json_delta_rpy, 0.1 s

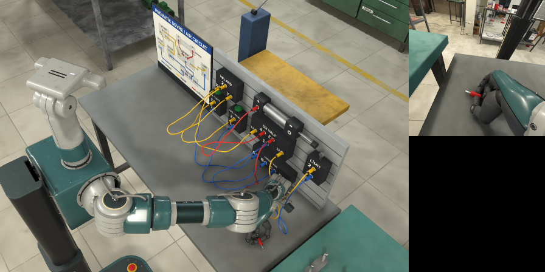R 476 -329 -5, -13 -43 -89, -96 28 1, 0, tips 18 35 105, 19 56 107, 7 43 67, -10 40 60, -21 40 54. Base. Camera -71 -716 1277, 41 53 -74, 79 -61 0

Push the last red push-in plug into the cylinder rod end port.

{"arm": {"position": {"x": 0.2, "y": -0.1, "z": 5.8}, "ring": {"ring_x": 0.1, "ring_y": 0.9, "ring_z": -2.6}}}
